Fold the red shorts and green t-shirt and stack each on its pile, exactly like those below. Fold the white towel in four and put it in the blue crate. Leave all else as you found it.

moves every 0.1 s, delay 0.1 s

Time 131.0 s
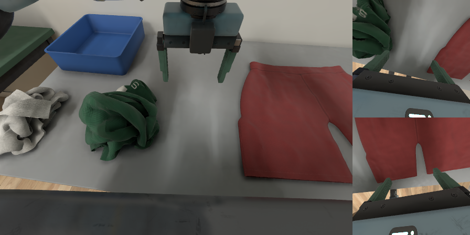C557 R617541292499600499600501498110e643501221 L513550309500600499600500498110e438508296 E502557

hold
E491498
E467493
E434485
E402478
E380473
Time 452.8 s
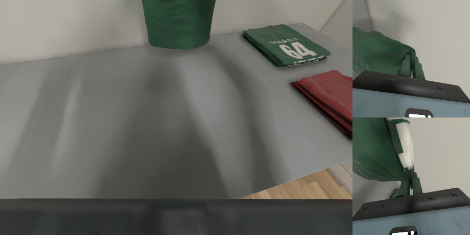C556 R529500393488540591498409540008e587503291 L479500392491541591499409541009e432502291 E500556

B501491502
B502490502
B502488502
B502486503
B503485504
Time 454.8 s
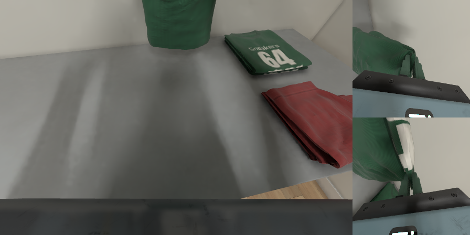C556 R529500393488540591498409540008e587503290 L479500392491541591499409541009e432502291 E500556

B506464508
B507463507
B507462508
B507462508
B507461508
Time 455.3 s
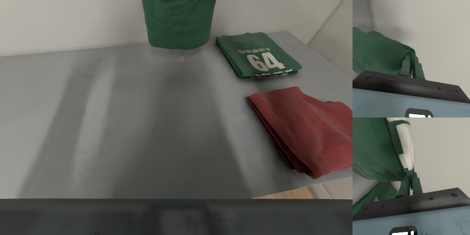C556 R529500393488540591498409540008e588503291 L479500392491541591499409541009e433502291 E500556

B507461508
B506460509
B506460509
B507460508
B507460508
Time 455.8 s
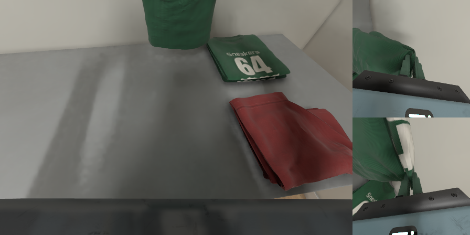C556 R529500393488540591498409540008e589503291 L479500392491541591499409541009e434502291 E500556

B507460509
B507460509
B507461508
B507461508
B507461508
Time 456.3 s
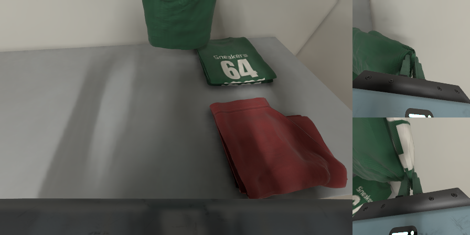C556 R529500393488540591498409540008e588503291 L479500392491541591499409541009e433502291 E500556

B507461508
B507462508
B506463508
B506464508
B506464508
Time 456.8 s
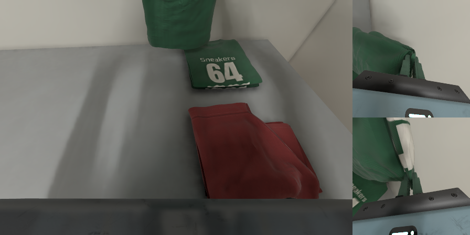C556 R529500393488540591498409540008e587503290 L479500392491541591499409541009e432502291 E500556

B506465507
B506466507
B506467507
B506468507
B505469507
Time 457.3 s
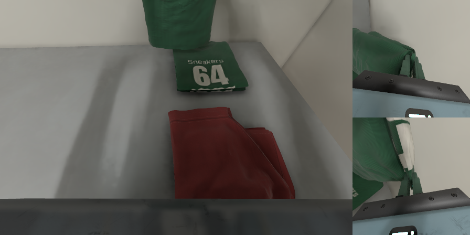C556 R529500393488540591498409540008e587503290 L479500392491541591499409541009e432502291 E500556

B505470506
B505471506
B505473506
B504475505
B504476505
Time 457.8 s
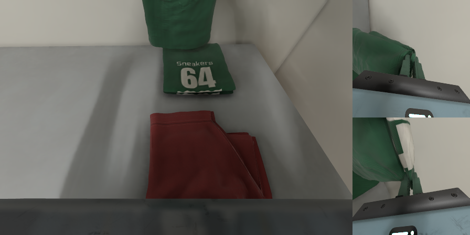C556 R528500393488540591498409540008e588503291 L479500392491541591499409541009e433502291 E500556

B504477505
B504479505
L500500500 B503480504
B503482504
R500499499 B503484503
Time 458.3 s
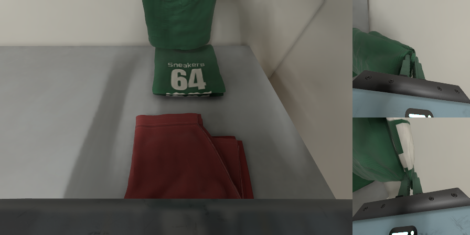C556 R529500393488540591498409540008e587503291 L479500392491541591499409541009e432502291 E500556

B503486503
B502487503
B501489502
B501491502
B501493502
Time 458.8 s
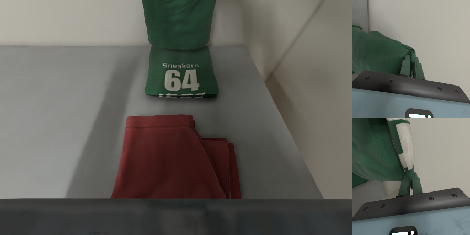C556 R529500393488540591498409540008e587503290 L479500392491541591499409541009e432502291 E500556

B501494501
B501496500
hold
hold
hold
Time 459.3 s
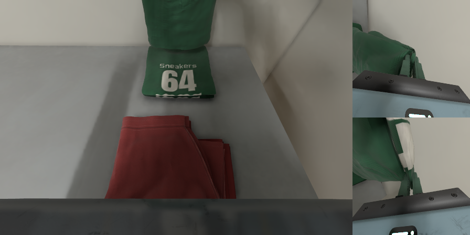C556 R528500393488540591498409540008e586503290 L479500392491541591499409541009e431502291 E500556

hold
hold
hold
hold
hold
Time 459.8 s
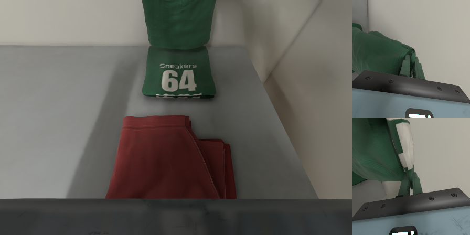C556 R529500393488540591498409540008e587503290 L479500392491541591499409541009e432502291 E500556

hold
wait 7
R500500505502500500500 L500500505502500500500
R501500511503500500500 L500500511504500500500
R501502516504499500500 L501502515505499500500
R501502519505499500500 L501502517505499500500
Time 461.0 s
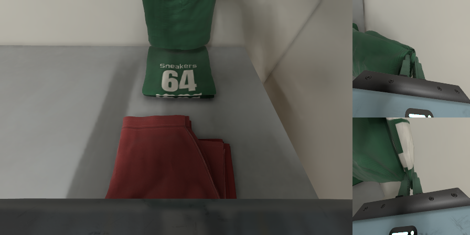C556 R529500396488538592498407538008e586504291 L479500395491538592499407538009e433503291 E500556

R501503520506500500500 L501503519506500500500
R501503520506500500500 L500504520506500500500
R500505521506499500500 L500505520506499500500
R501506521506499500500 L500505520506499500500
R500507519505500500500 L500507519505500500500
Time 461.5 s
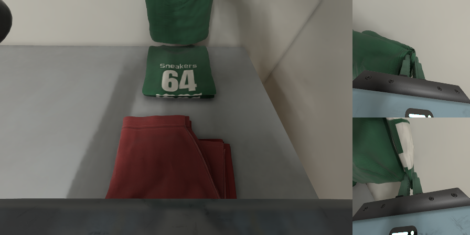C556 R529502407486528595498404528008e580508294 L479503406490528595499404528009e440507294 E500556

R500508517505500500500 L500508517505500500500
R499510516504500500500 L499511516505500500500
R501512514504501501500 L500512514504500500500
R500511511 L500511511503500500500
R500509509502500500500 L500508509
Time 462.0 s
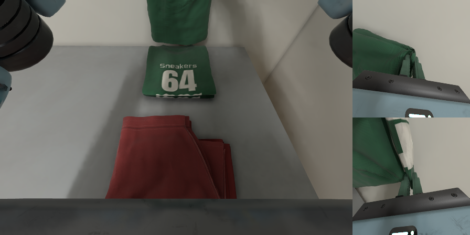C556 R529508416487521597499402521008e573514296 L479508415490521597500402521008e448513295 E500556

R500504505 L500505505
R500502501 L500503500
R500504496499500500500 L500504496
R500509493498500500500 L499507494498500499500
R501512491497500500500 L499511491496500499500
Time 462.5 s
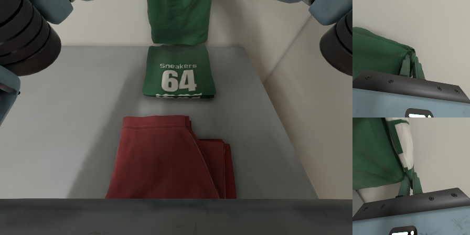C556 R528511417486521597499402521008e571516297 L479512416490520597500402520008e449515296 E500556

R501513488496500499500e517497498 L500513488496500500500
R501514485495500499500 L500514485495500500500
R500514483494500500500 L500514483494500500500
R500514482494500500500 L500514481494500500500
R500515481494500500500 L500515480494500500500
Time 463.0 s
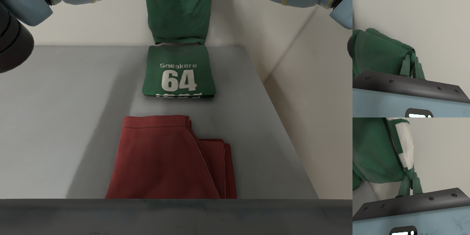C556 R529520408487531594498405531008e583516296 L479520407490531595499405531008e436515296 E500556

R501516480493500499500 L500515480494500499500
R501516479493500499500 L501516480493500499500
R500516480494500500500 L501517481494500500500
R500517481495500500500 L500517481494499500500
R500517482495500500500 L500517482494499500500
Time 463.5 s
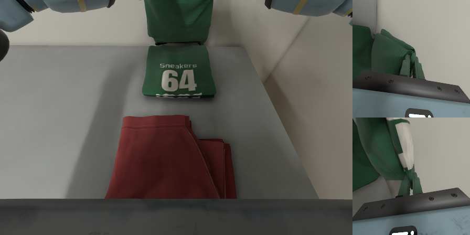C556 R529528398487540591497409540008e590517294 L479528397490540591499409540008e429515295 E500556

R500516483495500500500 L500515483495500500500
R501515485495500500500 L500514484496500499500
R500514486496500499500 L500513486496500499500
R500511488497500499500 L501512489496500500500
R501509491497500500500e505499498 L500510491
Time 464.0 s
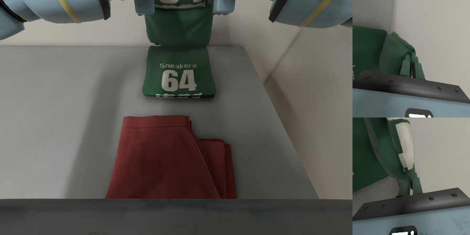C556 R529537388487548587497412548008e596519292 L480537387490549587498413549008e423517294 E500556

R501505495e503496498 L500505495499500500500
Re501497499 L500501498
hold
hold
hold
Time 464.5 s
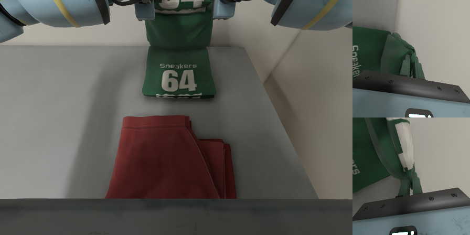C556 R530538387487549586497413549008e597518292 L480538386490549586498413549008e422517294 E500556

hold
L500500500499500500500
hold
R500500500
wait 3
R500500492499500500500 L500501492
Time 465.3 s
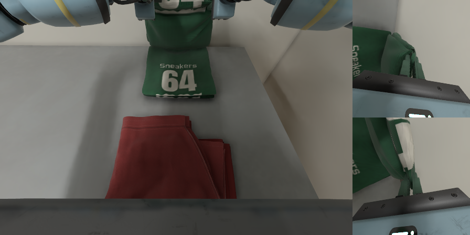C556 R530538387487549586497413550008e597518292 L480538386490550586498414550008e423517294 E500556

R500501484 L500501484499500500500
R500501479498500500500 L500501479498500500500
R501503477 L500502477
R501505476497500499500 L500505476497500500500
R501507475497500499500 L500506475497500500500e491495496
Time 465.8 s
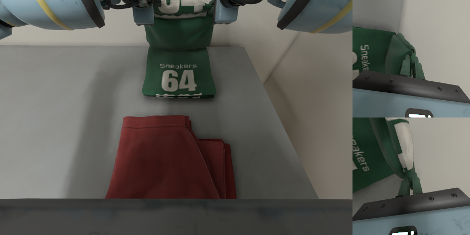C556 R530539378487552585497415552008e603518290 L480539376490552585499415552008e417516293 E500556

R500507475497500500500 L500508475497500500500
R500510475497500500500 L500510475496499500500
R500515476496500500500 L500515476496499499500
R500520477496500500500e509504496 L501520477496500500500
R500525479496500500500e507505497 L500525479496500500500
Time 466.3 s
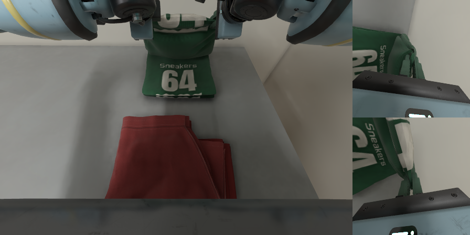C556 R530544365488556582496418556008e607519287 L480544364490557582498418557008e414516291 E500556

R500529480496500500500e506507498 L500528480496500500500
R500530482496500499500 L500530482496500500500
R500529484496500499500 L500529484496500500500
R500530486495500500500 L500530486495500500500
R500527488495500500500 L500528487495500500500
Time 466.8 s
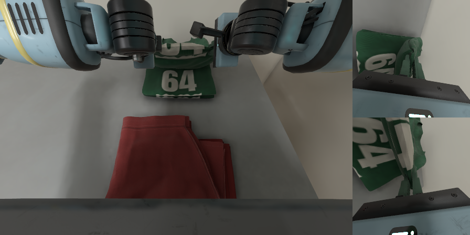C556 R530560354488562577496422562008e610523287 L480560353490562578498422562008e411522292 E500556

R501526489495500500500 L500527489494500500500
R501525490495500500500 L500525490494500500500
R500524491495500499500 L500523491495500499500
R500521491495499499500 L500520492496500499500
R500517493495499500500e500503500 L500517493496500500500
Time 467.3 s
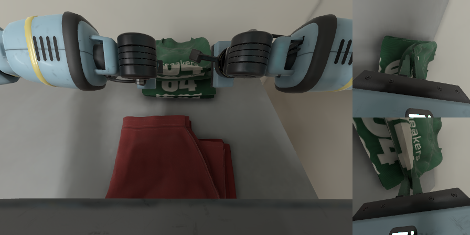C556 R531574348488569571495428569008e611530287 L480574347491569571498428570008e410529292 E500556

R500514495496500500500e501502500 L501514494496500500500
R500508497e498501501 L501509496
L500503499
hold
hold
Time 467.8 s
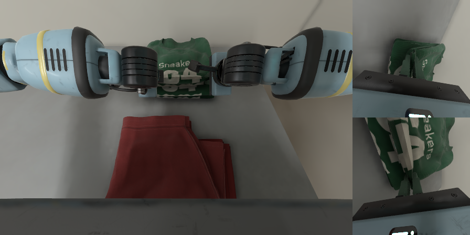C556 R531580346488573568495432573008e611531287 L481580344491573568497432573008e411531293 E500556

hold
R500503497501500500500 L500502497501500500500
R500505494503500500500 L500505494502500500500
R500507493503500500500 L500507493503500500500
R500506494503500500522 L500506494503500500522
